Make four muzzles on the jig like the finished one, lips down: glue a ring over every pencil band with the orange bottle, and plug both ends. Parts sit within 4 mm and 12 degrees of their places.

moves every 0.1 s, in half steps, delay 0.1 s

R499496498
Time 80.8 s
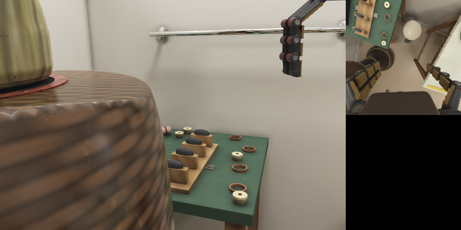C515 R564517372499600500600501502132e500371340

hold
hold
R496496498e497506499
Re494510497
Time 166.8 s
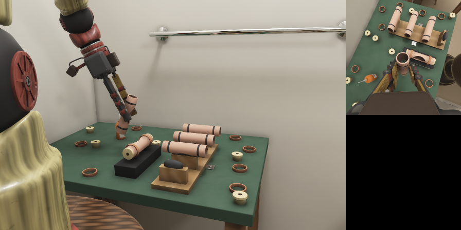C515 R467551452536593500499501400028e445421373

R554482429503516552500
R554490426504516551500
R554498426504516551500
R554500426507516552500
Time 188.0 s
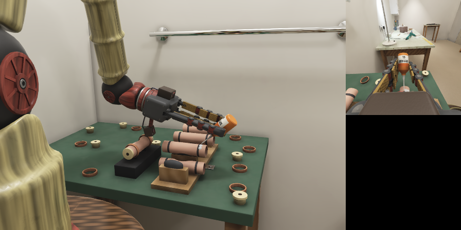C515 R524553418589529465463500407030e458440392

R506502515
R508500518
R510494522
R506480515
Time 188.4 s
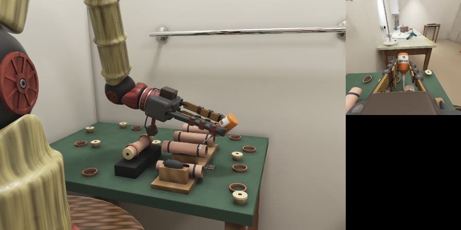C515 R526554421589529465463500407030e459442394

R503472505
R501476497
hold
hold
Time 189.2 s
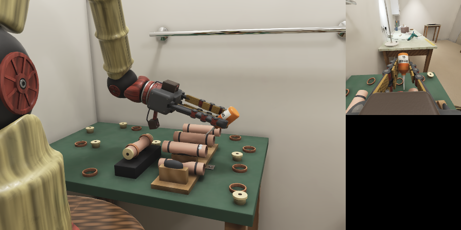C515 R527550424589529465463500407030e459440393

R489494493499500498500
R489500493499500498500
R489504493498500497500
R493504495
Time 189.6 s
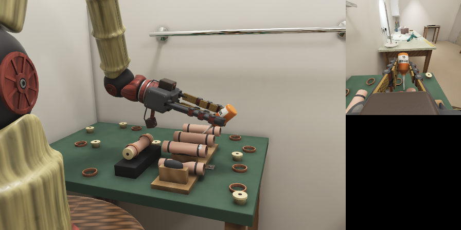C515 R525549423589528465463500407030e458440392

hold
hold
hold
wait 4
R498510497
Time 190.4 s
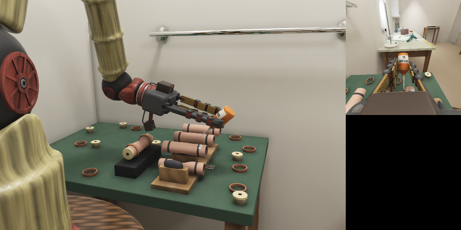C515 R524549422590527465463500407030e457441393

R497522495
R494524490
R495512487
R494500482
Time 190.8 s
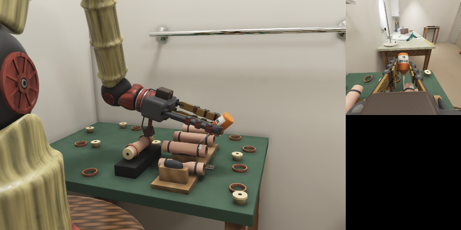C515 R523554421590526464463500407030e457443395

R494492482
R494492482
R493496483
R494502485
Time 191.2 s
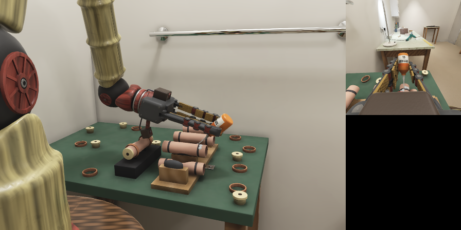C515 R522553418590527465463500407030e457442393

R494504485
R491500477
R491492473
R492478479
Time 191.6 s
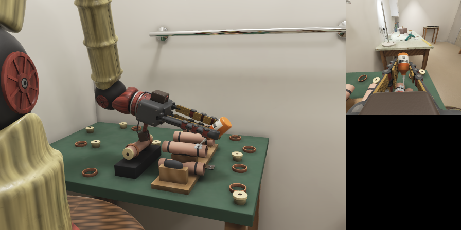C515 R520554414590527465463500407030e456442393

R498470492
R501478497
R502490499
hold
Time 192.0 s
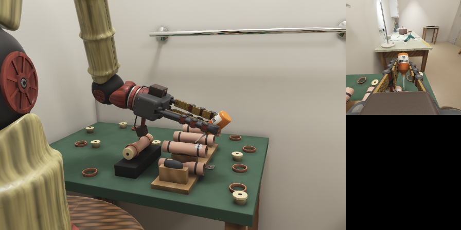C515 R520550413590527465463500407030e455438389

hold
hold
R499492494
R496488486
R491492473
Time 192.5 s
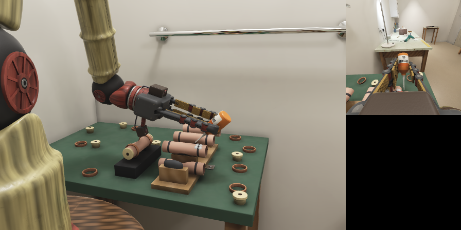C515 R520550413590527464463500407030e455438389

R488500463
R487508461
R490512467
R495508480
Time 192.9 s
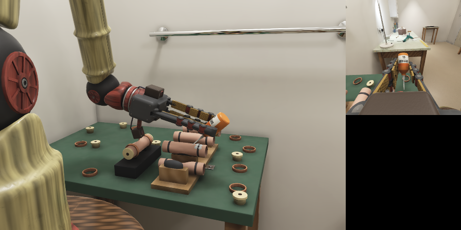C515 R518550406590527465463500407030e454436387

hold
hold
hold
hold
hold
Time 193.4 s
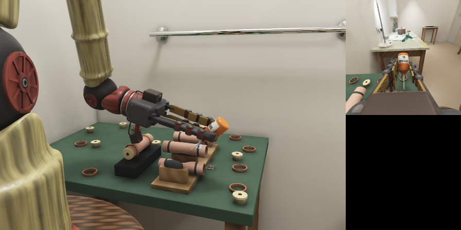C515 R517551404590527465463500407030e453437387

R499504494
R497512490
R495512487
R495506487
R495498484
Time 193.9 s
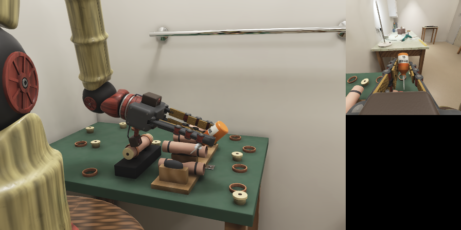C515 R516553403590526464463500407030e453438387

R495494484
R495492484
R494496485
R494500482
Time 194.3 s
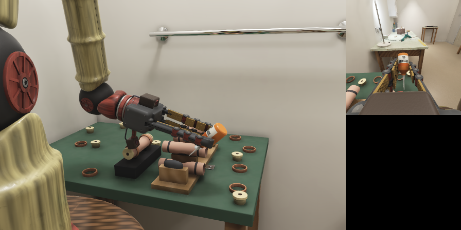C515 R515553400590527465463500407030e452437386

R494504482
R493502476
R489494474
R492480479
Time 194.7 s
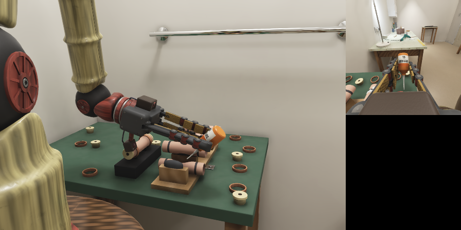C515 R514554397590526465463500407030e451437385

R497472490
R501478497
Re499498510
hold
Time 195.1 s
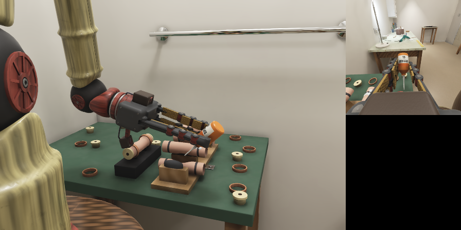C515 R513550394590527465463500407030e451433382

hold
hold
hold
R500490500
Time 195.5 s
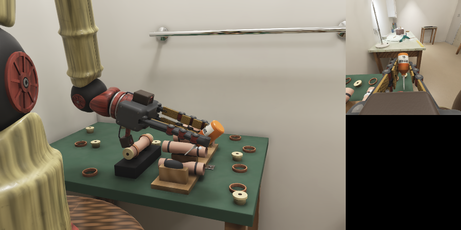C515 R513550394590527464463500407030e451433383

R495482507503500505500
R483476526507500517500
R472476547513500530500
R456484572518500547500
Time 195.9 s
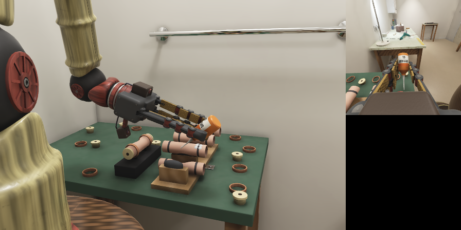C515 R511547397588532465463500407030e450429379

R443492593524502560500
R437498606527500570500
R436502612529500573500
R436506612532500574500
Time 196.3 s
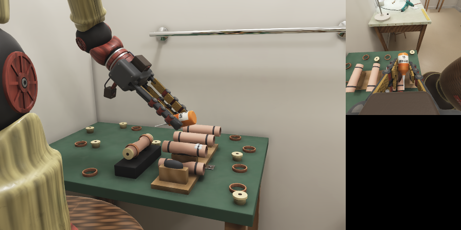C515 R498546417564572474463499407030e451418367

R437508614532500574500
R438510613532500574500
R438510613530500575500
R438514613530500575500
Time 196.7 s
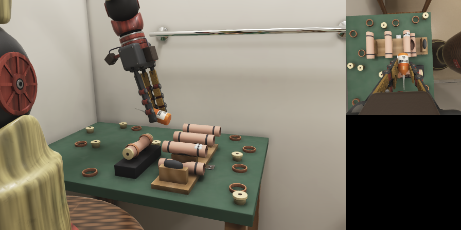C515 R485549440520598492463499407030e457414365

R440516612532500574500
R439518610532500574500
R439520610532502574500
R440528607531502572500
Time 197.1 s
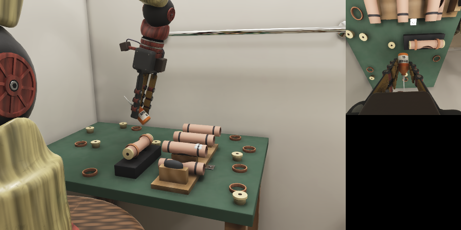C515 R472552463469594511464499407030e467421374

R443536601530502571500
R448546589528500564500
R452552577527502558500
R462558557520502546500
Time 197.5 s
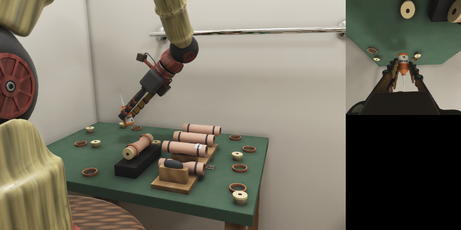C515 R462558482435571525464499407030e479439391

R474556538515502533500
R485548518508502518500
R490536503505502509500
R496520498
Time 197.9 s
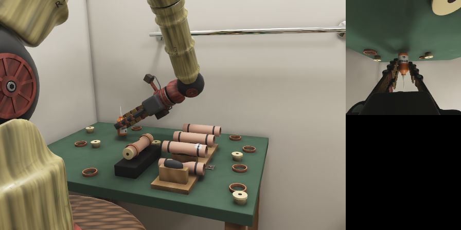C515 R456571491420550532463500407030e485458402

R498510497
R499504498
hold
hold
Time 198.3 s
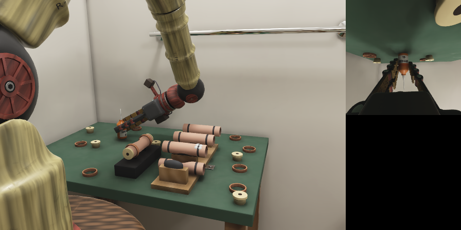C515 R456573491419549533463500407030e486461403

R498496497500500500522
hold
hold
hold
hold
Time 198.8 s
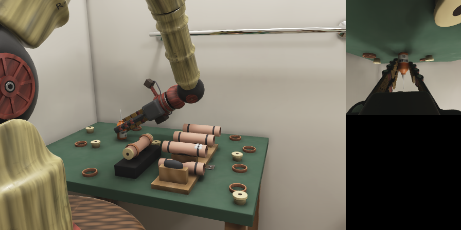C515 R456573491419549532463500407031e486461403

hold
hold
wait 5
R496496498
hold
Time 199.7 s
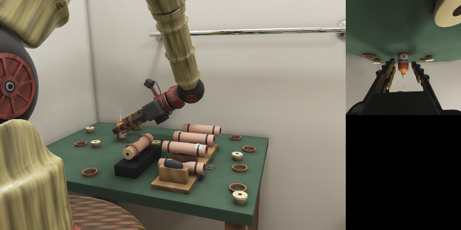C515 R456573491419549532463500407052e486461403

R496496498
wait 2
R506494494
R517490490
R533480481498496497500
